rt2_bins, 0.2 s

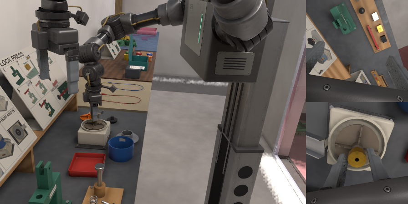R 490 -189 120, 0 0 -100, -26 97 -1, 36. L 532 341 468, 0 0 -100, -64 77 0, 110. Base. Camera 410 965 685, -14 -91 -39, -99 13 7

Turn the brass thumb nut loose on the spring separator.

0 128 128 128 128 128 127 203 128 128 128 128 128 128 0 128 128 128
